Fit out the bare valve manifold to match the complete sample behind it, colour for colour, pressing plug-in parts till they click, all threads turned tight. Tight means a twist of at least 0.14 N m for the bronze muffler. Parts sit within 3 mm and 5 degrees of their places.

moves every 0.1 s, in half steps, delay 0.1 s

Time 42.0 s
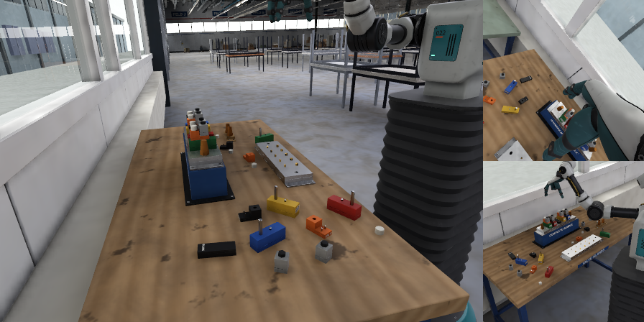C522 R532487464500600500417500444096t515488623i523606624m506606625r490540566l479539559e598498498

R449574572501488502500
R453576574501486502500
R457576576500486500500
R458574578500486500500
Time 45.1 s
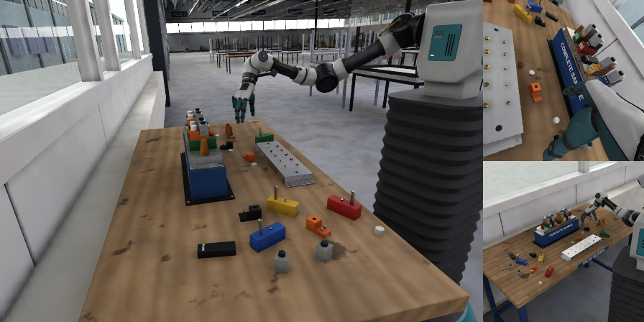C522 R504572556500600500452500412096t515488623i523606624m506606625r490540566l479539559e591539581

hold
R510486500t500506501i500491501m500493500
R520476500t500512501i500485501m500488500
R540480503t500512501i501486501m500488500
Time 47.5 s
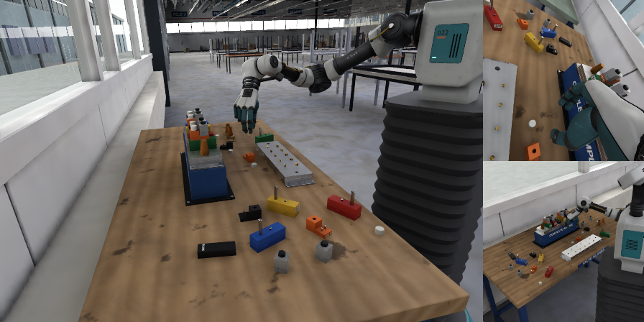C522 R505572508500600500469500405044t515518624i524577625m506576625r490540566l478539560e582538573

B549526556
B549526556
B549525555
B547524553
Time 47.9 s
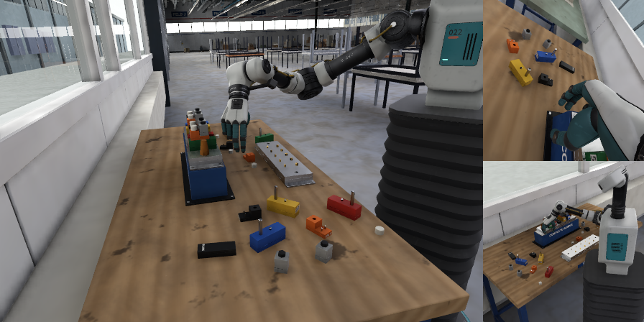C522 R497572459500600500485500401044t515518624i524577625m506576625r490540566l478539560e562538537

B544523550
B541522546
B536519541
B531516535
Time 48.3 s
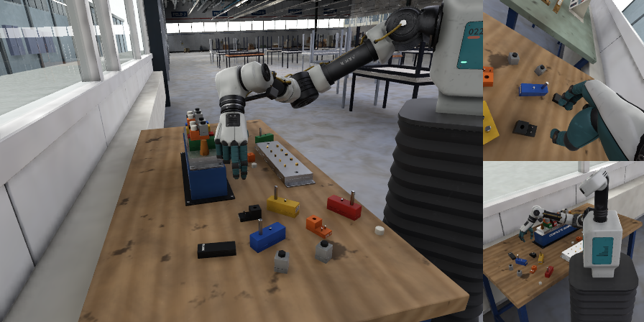C522 R496572415500600500499500400044t515518624i524577625m506576625r490540566l478539560e549538501

B525512529
B519509521
B512506513
B505502505
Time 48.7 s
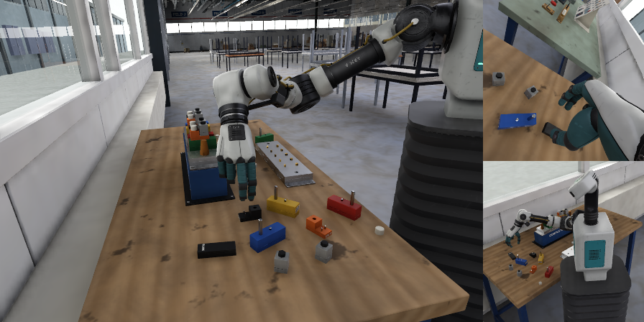C522 R499572392500600500507500400044t515518624i524577625m506576625r490540566l478539560e544537479

hold
hold
hold
hold
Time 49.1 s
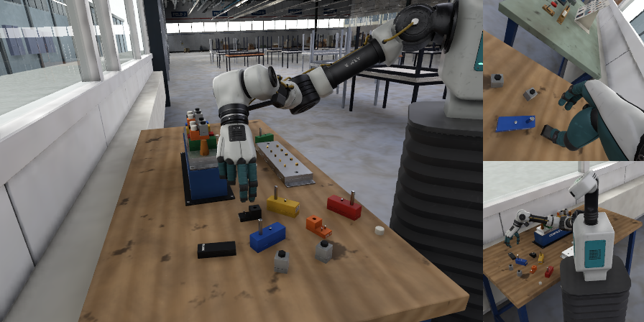C522 R499572392500600500507500400044t515518624i524577625m506576625r490540566l478539560e544537477

hold
R495510496
R483524497
R469540498
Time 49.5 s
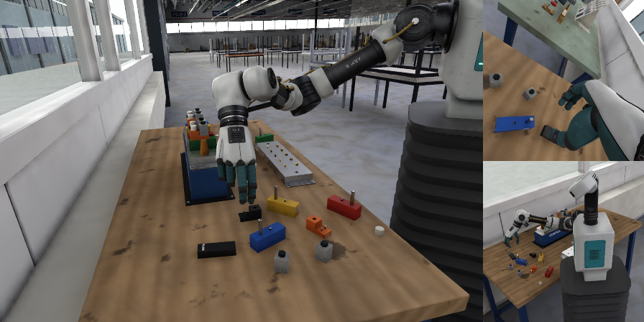C522 R498573391500600500507500400044t515518624i524577625m506576625r490540566l478539560e544538476

R459552495
R451566491
R450574490
R456570490
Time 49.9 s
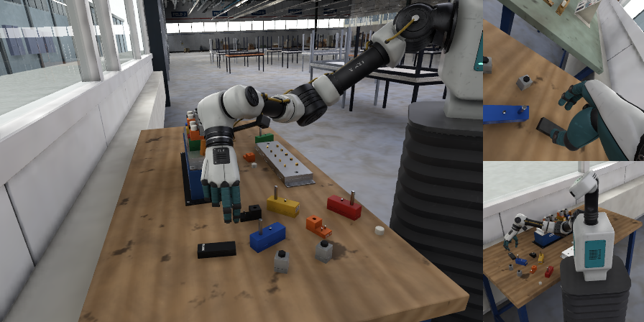C522 R489585390500600500507500400044t515518624i524577625m506576625r490540566l478539560e546543466

R465560493
R478544497501500502500
R490532500
R498514501
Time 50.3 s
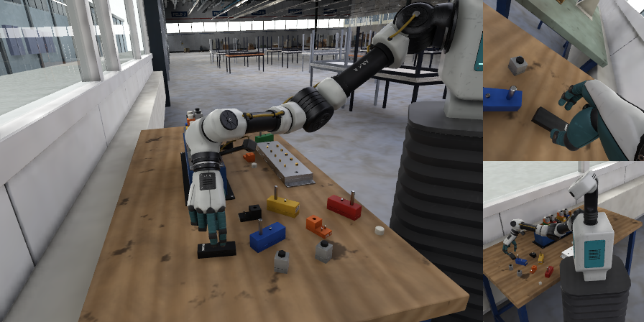C522 R482597388501600500507500400044t515518624i524577625m506576625r490540566l478539560e547544452

hold
hold
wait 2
R499510506
R498524507
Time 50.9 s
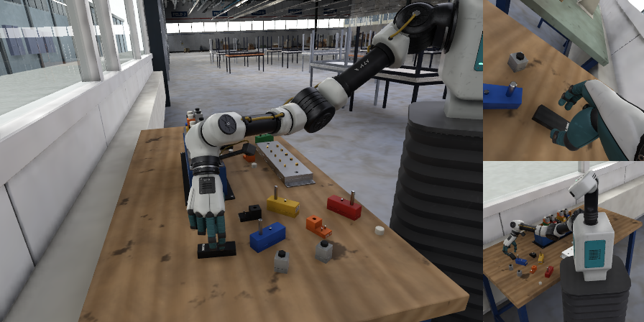C522 R482599389500600500507500400044t515518624i524577625m506576625r490540566l478539560e547544451

R499528506
R502524503
R504514502
hold
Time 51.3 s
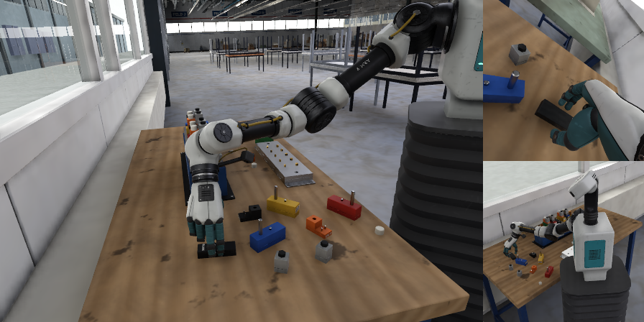C522 R481604390500600500507500400044t515518624i524577625m506576625r490540566l478539560e547543448

hold
hold
Rt500512500i500488500m500489500
hold
